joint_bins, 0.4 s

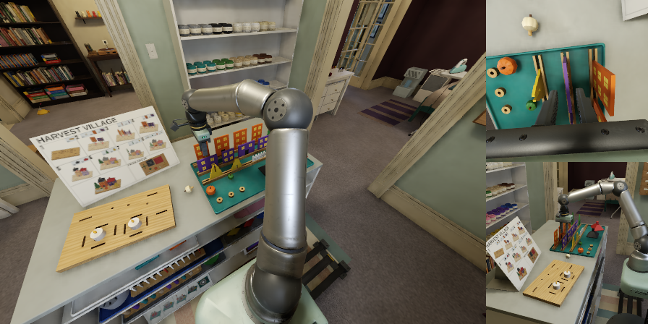R joints 41 34 59 90 -30 73 -68, 570 -11 142, 0 1 -100, 100 0 0, 26. Torso joints 483. Base. Head -29 44. Camera 4 109 599, 63 -36 -69, -49 -87 0

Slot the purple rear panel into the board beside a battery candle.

129 131 127 129 126 126 122 61 128 128 128 128 128 128
